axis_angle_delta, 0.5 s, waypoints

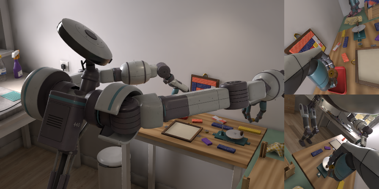R 799 -562 155, 1 0 -100, -33 94 0, 13, tips 22 41 153, 34 72 154, 9 77 154. L 903 -96 90, 0 0 -100, -59 81 0, 35, tips 22 -29 153, 34 -84 154, 9 -85 154. Base. Camera -929 -847 1015, 80 45 -40, 49 -87 1

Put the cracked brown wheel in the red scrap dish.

right position: 0.0 0.0 0.0; gripper: 0.0; thumb: 0.1 1.6 -0.5; index: -0.1 -0.5 -0.2; middle: 0.0 -1.0 -0.4
left position: 0.2 0.2 -2.7; rotation: 0.01 0.00 -1.00 4.1; gripper: 2.1; thumb: 0.1 -1.6 -0.4; index: -0.1 0.9 -0.2; middle: 0.0 0.8 -0.3
base: 0.0 0.0 0.0
